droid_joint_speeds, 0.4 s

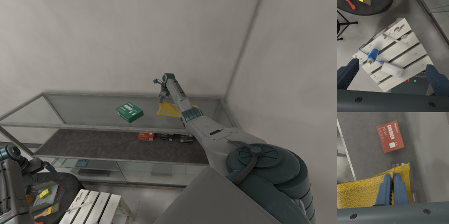R joints 56 31 45 31 -92 -54, 763 -557 1083, 28 15 -95, 56 -83 4, 4. L joints 44 0 63 0 -107 0, 724 239 991, 0 0 -100, 0 -100 0, 110. Torso joints 894. Camera 120 -59 1617, 58 -52 -62, -67 -75 0

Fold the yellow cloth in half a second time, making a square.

[0.03, -0.02, -0.14, -0.03, 0.09, -0.05, 0.98, 0.00, 0.00, 0.01, 0.00, 0.00, 0.00, 0.00, 0.000]
